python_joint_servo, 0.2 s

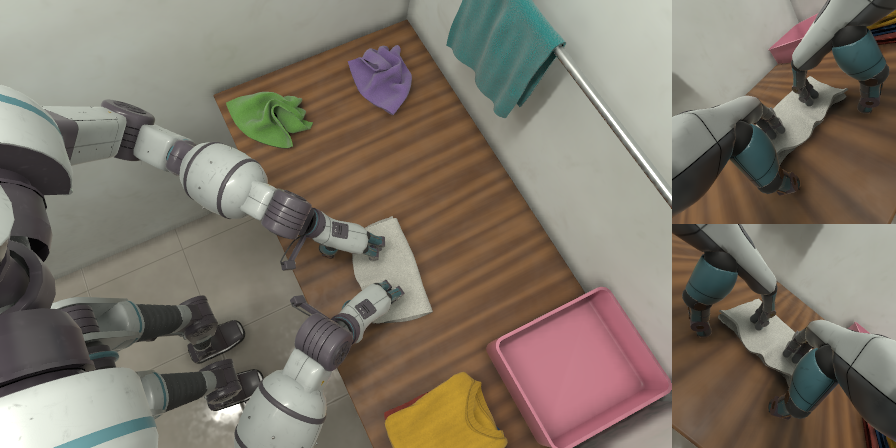R joints 6 27 -24 126 3 -66 27, 489 -130 31, 9 2 -100, 98 18 9, 81, tips 22 11 153, 30 113 153, 5 112 153. L joints 28 33 -51 120 9 -64 35, 510 7 30, 8 -4 -100, -89 44 -9, 81, tips 22 -10 153, 30 -112 154, 6 -112 154. Torso joints 534. Base. Camera 346 -262 1148, 14 30 -94, 90 -43 0
right.servo_j([0.097, 0.473, -0.419, 2.193, 0.053, -1.157, 0.467])
right.gripper.move(0.081)
right.move_thumb(0.022, 0.011, 0.153)
right.move_index(0.030, 0.113, 0.153)
right.move_middle(0.005, 0.112, 0.153)
left.servo_j([0.482, 0.576, -0.886, 2.086, 0.150, -1.118, 0.610])
left.gripper.move(0.081)
left.move_thumb(0.022, -0.010, 0.153)
left.move_index(0.030, -0.112, 0.154)
left.move_middle(0.006, -0.112, 0.154)
torso.move(0.534)
base.move(0.000, 0.000, 0.000)

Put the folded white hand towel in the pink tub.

right.servo_j([0.100, 0.481, -0.417, 2.200, 0.074, -1.164, 0.462])
right.gripper.move(0.074)
right.move_thumb(0.021, 0.012, 0.153)
right.move_index(0.030, 0.105, 0.154)
right.move_middle(0.005, 0.105, 0.154)
left.servo_j([0.483, 0.573, -0.883, 2.094, 0.152, -1.139, 0.614])
left.gripper.move(0.075)
left.move_thumb(0.022, -0.011, 0.154)
left.move_index(0.030, -0.104, 0.155)
left.move_middle(0.006, -0.106, 0.155)
